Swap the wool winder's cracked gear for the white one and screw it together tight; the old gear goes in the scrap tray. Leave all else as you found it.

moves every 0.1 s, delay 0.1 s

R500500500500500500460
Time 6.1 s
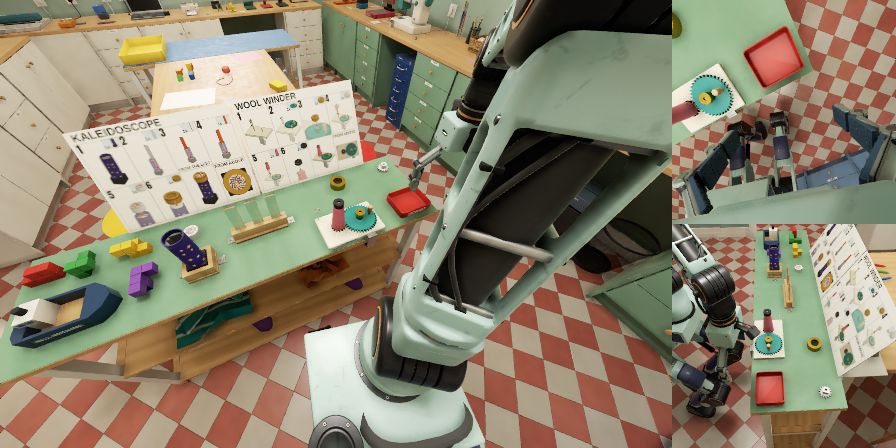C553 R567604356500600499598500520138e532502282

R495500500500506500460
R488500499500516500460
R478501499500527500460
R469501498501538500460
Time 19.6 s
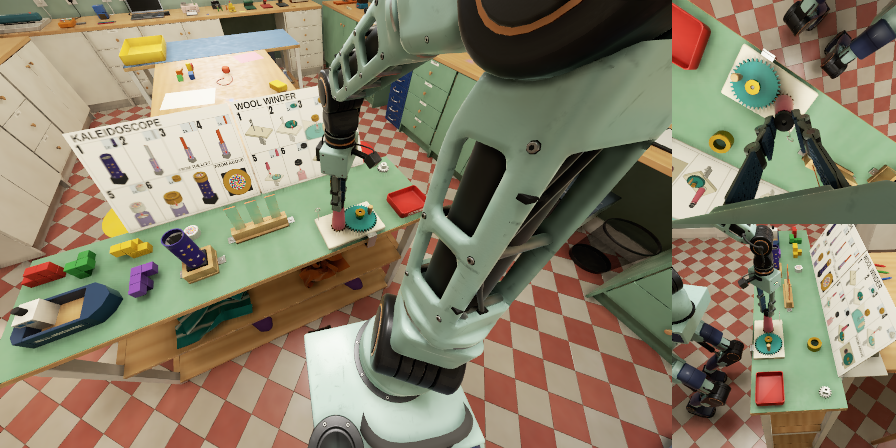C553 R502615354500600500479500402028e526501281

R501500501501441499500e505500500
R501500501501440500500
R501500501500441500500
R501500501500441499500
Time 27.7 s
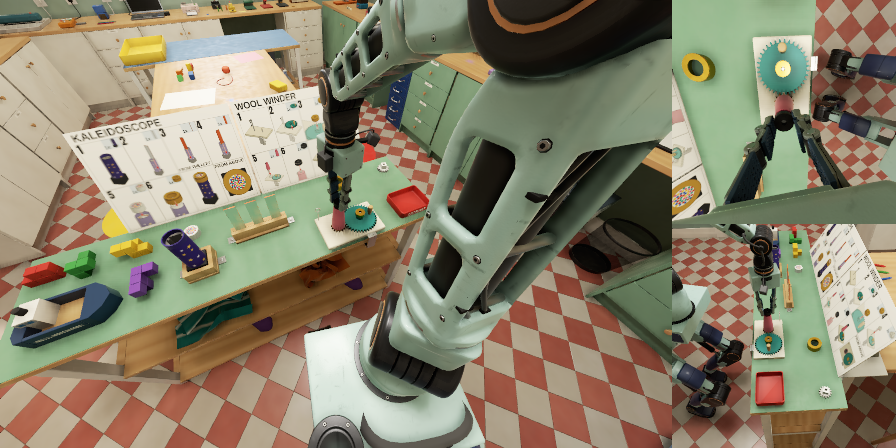C553 R502614354500600500570500428028e528501282

R501500502500441499500
R500500502500442499500e506501502
R500500502501441499500
R500500501501442500500
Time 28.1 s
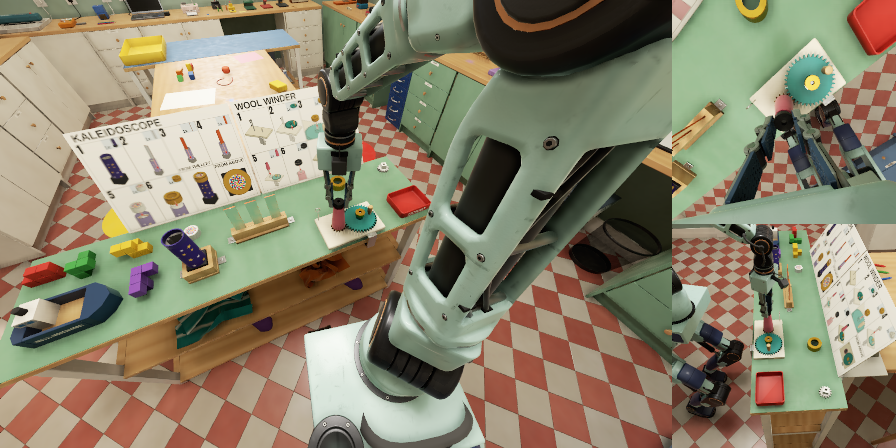C553 R502614354500600499600500508028e529501282

R500500501500442500500
R500500501500441499500e508501504
R500500501501441499500
R500500501501441500500
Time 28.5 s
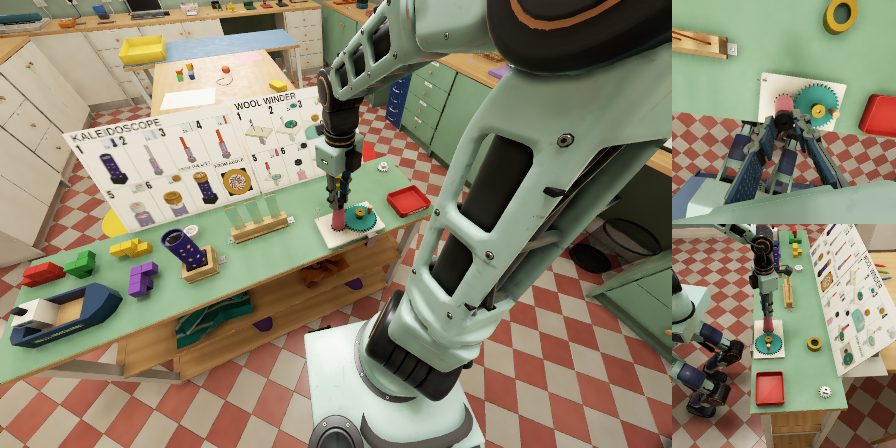C553 R502614354500600499559500581028e531502283

R500500501500442500500
R500500501500442500500e511502504
R500500501501442500500
R500500501501442500500
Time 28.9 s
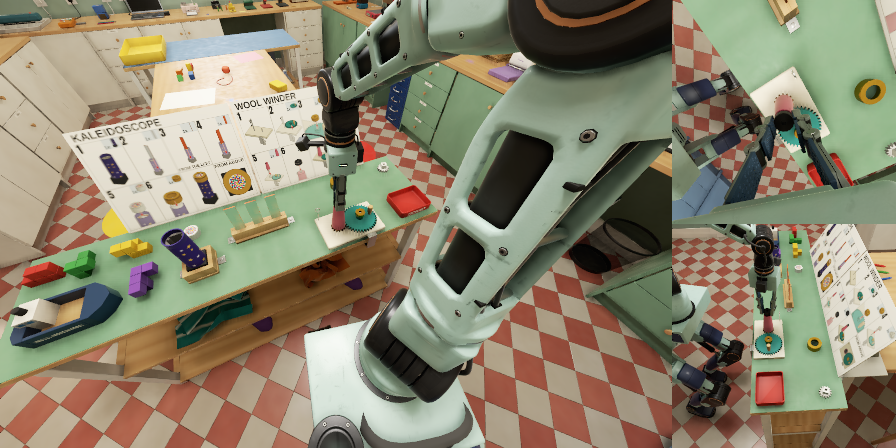C553 R502614354500600499475501597028e535502284

R500500501500442499500e519504508
R500500501500442500500
R500500501500442500500
R500499500500442500500
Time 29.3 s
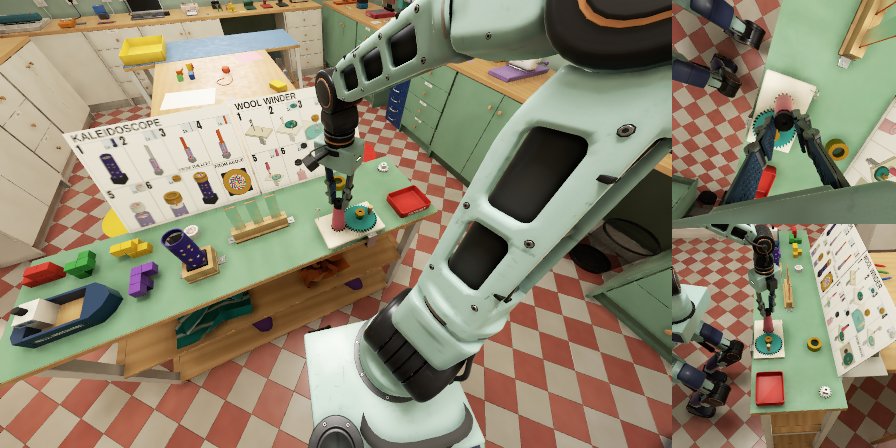C553 R502614354500600500410500543028e543504288

R500499500500444500500
R500499500500443500500
R500499501500447500500
R500499501500468500500
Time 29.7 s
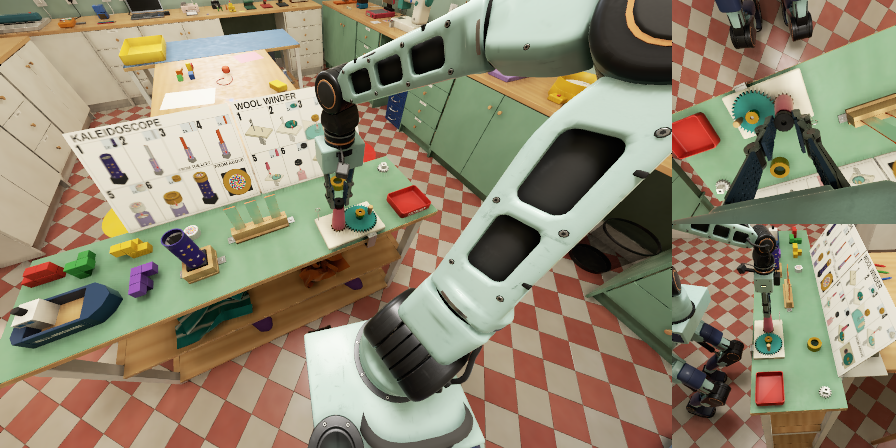C553 R502614354500600500410500457028e556510294

R500499501500488500500
hold
hold
R500500500500500500500
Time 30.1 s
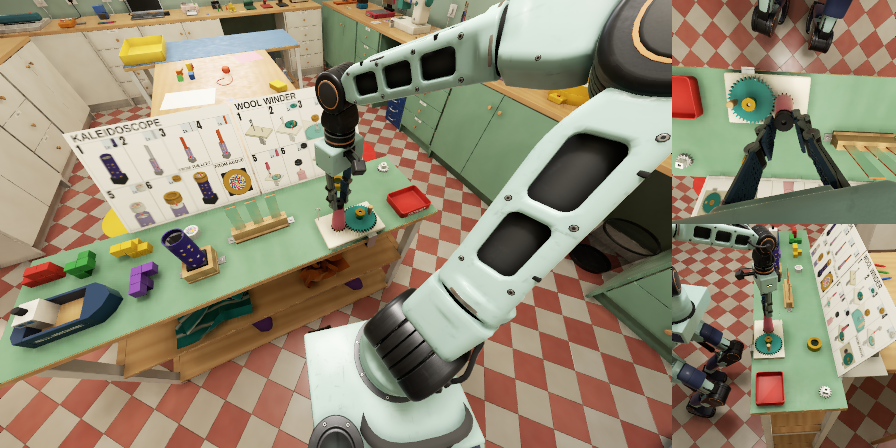C553 R501614354500600500426500433028e561514297

hold
hold
hold
R500500500500502500511e502501501
R500499501500507500500e505504503
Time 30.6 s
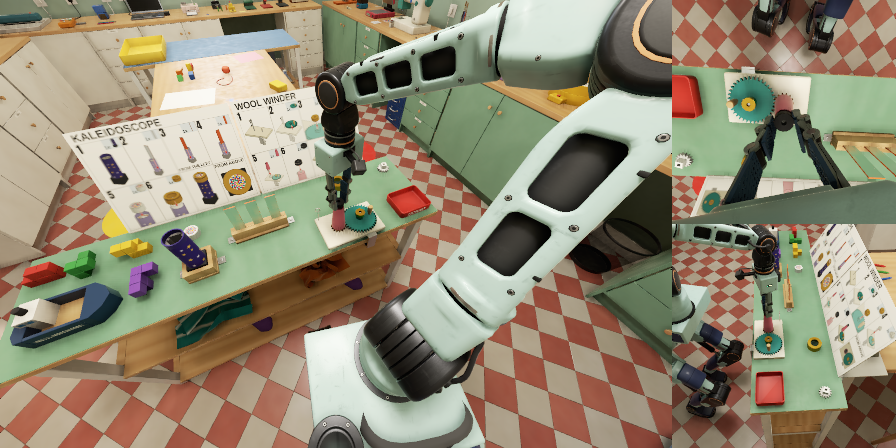C553 R501614354500600500426500433028e561514297

R501499501500526500500e506505504
R500499500500545500500e495496496
R500500499500553500500
R499501499500554500500e465477479
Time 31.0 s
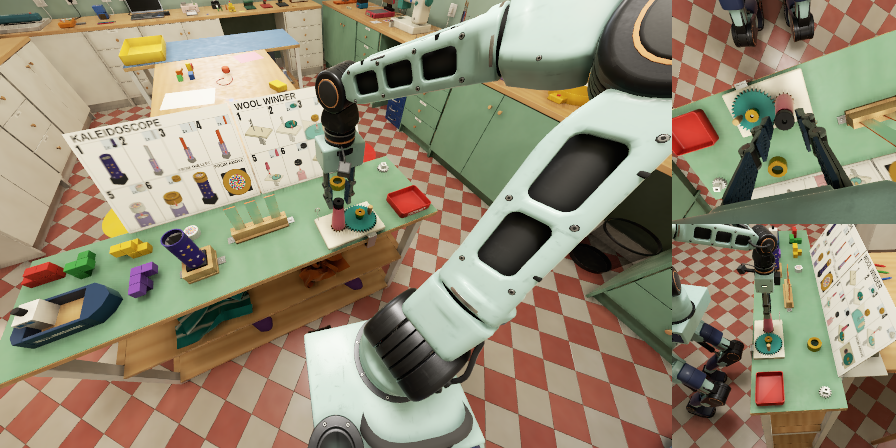C553 R501614354500600500404500473040e561514298

R500501500500555500500
R500500500500555500500
R500499500500555501500
R500499500501555500500
